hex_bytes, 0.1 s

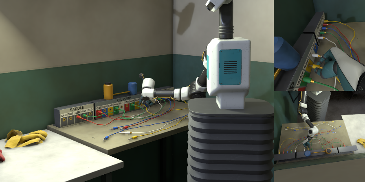R 25 570 2408, -57 71 42, 73 21 64, 1, tips 15 35 124, 16 57 126, 7 44 66, -10 42 59, -22 41 54. Base. Camera 1442, 0 20 98, 100 1 0

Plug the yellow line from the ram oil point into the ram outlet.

81580380E800800800FFF8008008008008008008007FD7EF8018027ED800800800800800800
